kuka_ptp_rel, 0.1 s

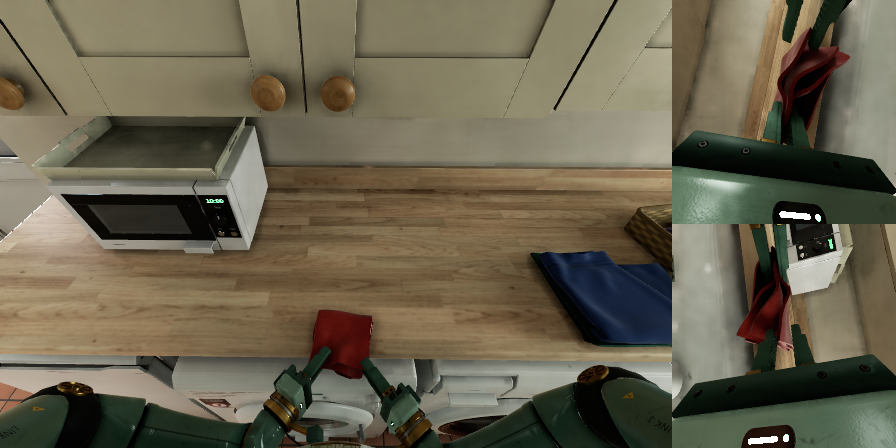R joints 36 26 -127 82 -51 -92 73, 298 -66 934, 82 56 -7, 5 5 100, 22. L joints 30 25 -111 81 -62 -72 67, 324 26 931, 80 -58 -12, -15 0 -99, 9. Torso joints 544. Base. Head 0 46. Camera 99 0 1583, 70 0 -72, 0 -100 0

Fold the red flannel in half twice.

R: PTP_REL {A1 0.00, A2 -0.04, A3 0.01, A4 -0.09, A5 0.02, A6 0.05, A7 0.03}
R: GRIP(13.7)
L: GRIP(5.8)
